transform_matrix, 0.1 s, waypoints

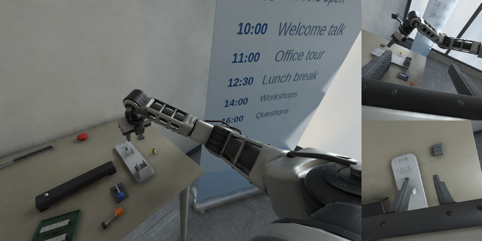R 609 -201 836, 43 0 -90, 0 -100 0, 44. L 425 119 1042, 11 -98 -19, -98 -14 17, 110. Base. Camera 110 -56 1207, 67 -53 -52, -62 -78 0
right matrix: 0.904 0.001 0.428 0.609 0.001 -1.000 0.001 -0.201 0.428 -0.001 -0.904 0.836; gripper: 0.044
left matrix: 0.190 -0.975 0.111 0.425 -0.164 -0.143 -0.976 0.119 0.968 0.168 -0.187 1.042; gripper: 0.110
base: 0.000 0.000 0.000

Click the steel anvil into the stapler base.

right matrix: 0.842 -0.032 0.538 0.674 -0.028 -0.999 -0.016 -0.242 0.539 -0.002 -0.843 0.834
left matrix: 0.190 -0.975 0.110 0.425 -0.164 -0.142 -0.976 0.118 0.968 0.168 -0.187 1.042
